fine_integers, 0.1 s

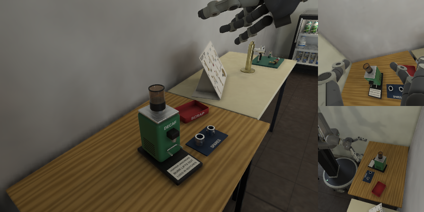R 506 -302 447, 92 -6 -38, -23 -88 -42, 116, tips 0 -74 176, 30 125 157, 0 66 178, -30 125 157. Camera 420 292 544, 36 -78 -51, -92 -39 -6
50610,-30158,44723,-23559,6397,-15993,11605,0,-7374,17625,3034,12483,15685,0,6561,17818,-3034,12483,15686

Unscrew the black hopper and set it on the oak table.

51918,-29580,43654,-23087,6761,-14109,9852,0,-6574,17625,3034,12515,15702,0,5361,17818,-3034,12516,15702
